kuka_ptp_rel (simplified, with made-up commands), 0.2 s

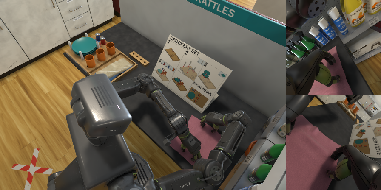R joints 75 9 -63 40 95 -91 -84, 571 -58 816, 1 -5 -100, -37 93 -5, 41, tips 15 18 125, 23 75 125, 6 75 125, -10 40 66, -22 39 60. L joints 69 14 -82 105 55 -59 25, 388 -132 817, 2 -7 -100, -38 92 -7, 42, tips 15 -18 124, 24 -75 126, 6 -76 125, -10 -40 66, -21 -39 60. Torso joints 325. Base. Camera 55 -279 1753, 25 51 -82, 90 -44 0

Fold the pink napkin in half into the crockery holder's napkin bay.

R: PTP_REL {A1 0.13, A2 -0.23, A3 0.04, A4 -1.19, A5 -0.03, A6 -0.14, A7 -0.91}
R: GRIP(41.8)
R: SET_index({index_x 0.9, index_y 0.1, index_z -0.1})
L: PTP_REL {A1 0.24, A2 -0.34, A3 0.15, A4 -0.49, A5 0.37, A6 -0.06, A7 -0.21}
L: GRIP(41.9)
